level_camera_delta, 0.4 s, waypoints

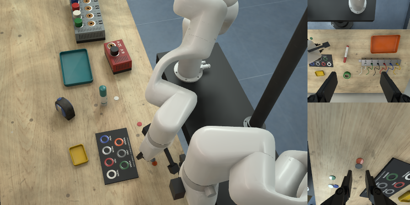R 52 1057 548, -11 98 15, -80 0 -60, 30. L 130 814 300, 0 100 0, 28 0 -96, 89. Camera 1948, 5 82 58, 100 -6 0

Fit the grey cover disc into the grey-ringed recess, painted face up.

R500515500500500500500 L499500500
